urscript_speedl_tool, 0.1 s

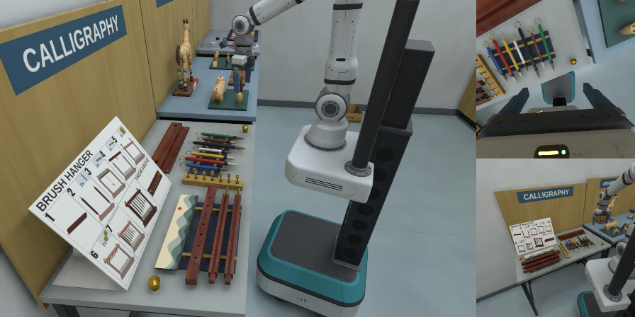R 26 422 1159, 1 100 1, 39 -1 92, 110. Base. Camera 687, 1 56 83, 100 -2 0

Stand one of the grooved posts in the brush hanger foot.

speedl(in_tool([0.000, 0.000, 0.000, 0.00, 0.00, 0.00]), a=5)
rq_move(0)
set_base([0.104, 0.031, 0.46])
